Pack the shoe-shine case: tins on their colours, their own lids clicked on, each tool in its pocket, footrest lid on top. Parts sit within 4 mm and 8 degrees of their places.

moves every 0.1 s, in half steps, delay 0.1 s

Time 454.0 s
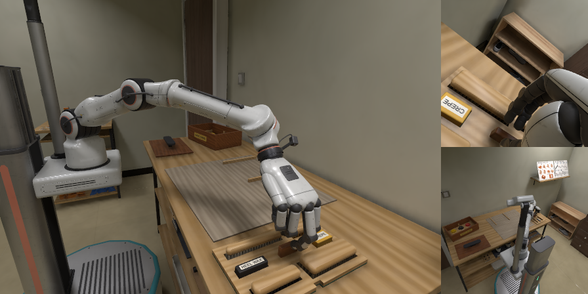C517 R546592369501600500544499410025t521543677i534589678m509589678r486557594l470556585e433513440

hold
hold
R497498500
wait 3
R498512501
R500526500
R498530501
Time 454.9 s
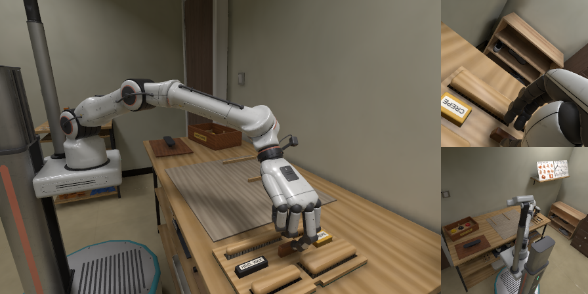C517 R546593369501600500544499410025t521543677i534589678m509589678r486557594l470556585e434514440

R498524501
R498512501
hold
hold
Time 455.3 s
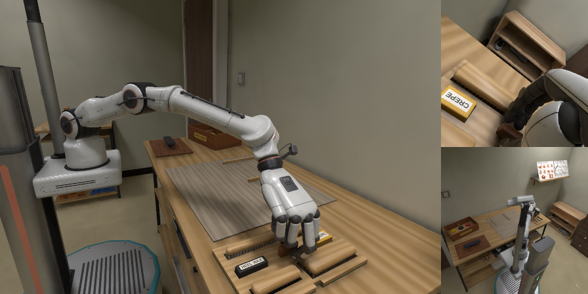C517 R546599369501600500544499410024t521543677i534589678m509589678r486557594l470556585e434516440

hold
Rt500506500i500495500m500495500
hold
Rt500506500i500495500m500495500
Ri500495500m500495500
Rt500500499i500495500m500495500
